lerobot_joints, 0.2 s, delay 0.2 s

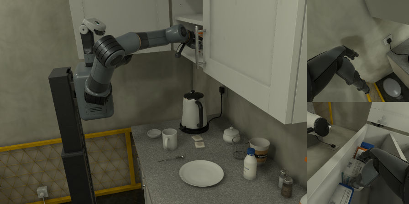R joints -19 137 45 114 123 -16 -60, 607 -127 529, 91 -1 -41, 0 100 -1, 60, tips 17 8 124, 27 84 124, 6 84 124, -16 82 121. L joints 58 72 -9 91 70 -101 19, 598 419 471, 0 0 -100, -100 0 0, 96, tips 17 13 122, 29 -106 124, 6 -107 125, -18 -107 121. Torso joints 767. Camera 112 -1412 783, 16 92 -36, 98 -19 -7
{"right_j1.pos": -18.6, "right_j2.pos": 136.7, "right_j3.pos": 45.3, "right_j4.pos": 114.4, "right_j5.pos": 122.9, "right_j6.pos": -15.9, "right_j7.pos": -59.6, "right_grip.pos": 63, "right_thumb_x.pos": 16.8, "right_thumb_y.pos": 7.7, "right_thumb_z.pos": 123.8, "right_index_x.pos": 27.0, "right_index_y.pos": 84.1, "right_index_z.pos": 124.5, "right_middle_x.pos": 5.6, "right_middle_y.pos": 84.5, "right_middle_z.pos": 124.2, "right_ring_x.pos": -15.7, "right_ring_y.pos": 81.9, "right_ring_z.pos": 121.2, "left_j1.pos": 57.6, "left_j2.pos": 71.5, "left_j3.pos": -8.8, "left_j4.pos": 90.8, "left_j5.pos": 69.7, "left_j6.pos": -100.8, "left_j7.pos": 19.3, "left_grip.pos": 100, "left_thumb_x.pos": 16.8, "left_thumb_y.pos": 12.6, "left_thumb_z.pos": 122.0, "left_index_x.pos": 29.1, "left_index_y.pos": -105.9, "left_index_z.pos": 123.5, "left_middle_x.pos": 5.6, "left_middle_y.pos": -106.9, "left_middle_z.pos": 124.6, "left_ring_x.pos": -18.0, "left_ring_y.pos": -107.0, "left_ring_z.pos": 121.0, "t1.pos": 766.7}

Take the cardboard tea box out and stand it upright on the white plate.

{"right_j1.pos": -12.5, "right_j2.pos": 134.9, "right_j3.pos": 40.8, "right_j4.pos": 118.7, "right_j5.pos": 120.3, "right_j6.pos": -15.8, "right_j7.pos": -55.9, "right_grip.pos": 47, "right_thumb_x.pos": 17.2, "right_thumb_y.pos": 23.2, "right_thumb_z.pos": 123.0, "right_index_x.pos": 26.1, "right_index_y.pos": 74.5, "right_index_z.pos": 123.8, "right_middle_x.pos": 5.6, "right_middle_y.pos": 80.3, "right_middle_z.pos": 123.6, "right_ring_x.pos": -15.8, "right_ring_y.pos": 80.5, "right_ring_z.pos": 121.2, "left_j1.pos": 57.2, "left_j2.pos": 71.6, "left_j3.pos": -8.5, "left_j4.pos": 91.2, "left_j5.pos": 69.8, "left_j6.pos": -100.8, "left_j7.pos": 19.4, "left_grip.pos": 100, "left_thumb_x.pos": 16.8, "left_thumb_y.pos": 12.6, "left_thumb_z.pos": 122.0, "left_index_x.pos": 29.1, "left_index_y.pos": -105.9, "left_index_z.pos": 123.5, "left_middle_x.pos": 5.6, "left_middle_y.pos": -106.9, "left_middle_z.pos": 124.6, "left_ring_x.pos": -18.0, "left_ring_y.pos": -107.0, "left_ring_z.pos": 121.0, "t1.pos": 767.7}
